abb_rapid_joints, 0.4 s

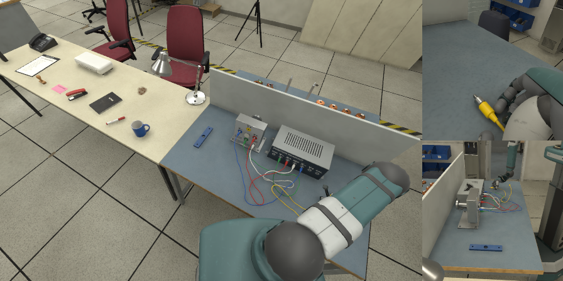R joints 61 87 91 -40 47, 355 -459 0, 50 0 -86, -12 -99 -7, 17, tips 17 25 106, 17 69 107, 6 44 74. Torso joints 867. Base. Camera 13 172 1010, 59 -1 -81, -1 -100 0
MoveAbsJ [60.9,86.7,90.7,-40.4,47.2], vmax, fine, tool0;
g_MoveTo 16.7;
Set_thumb [17.4,24.8,106.0];
Set_index [17.0,69.4,107.5];
Set_middle [6.0,43.7,74.2];
Set_torso [867.3];
Set_base [0.0,0.0,0.0];

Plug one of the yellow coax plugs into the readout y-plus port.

MoveAbsJ [60.5,87.7,88.4,-40.6,45.5], vmax, fine, tool0;
g_MoveTo 16.9;
Set_thumb [17.4,24.9,106.0];
Set_index [16.5,69.6,107.6];
Set_middle [6.0,43.7,74.4];
Set_base [-0.1,0.0,0.0];
